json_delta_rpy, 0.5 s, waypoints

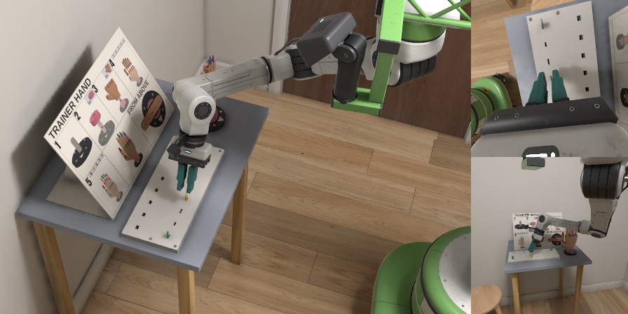R 793 127 74, 5 41 -91, 99 -12 -1, 14. Base. Camera 461 1322 1641, 11 -64 -76, -98 -20 3

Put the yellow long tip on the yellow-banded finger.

{"arm": {"position": {"x": 0.1, "y": 4.6, "z": -32.9}, "rotation": {"roll": 0.1, "pitch": -0.3, "yaw": 0.0}}}
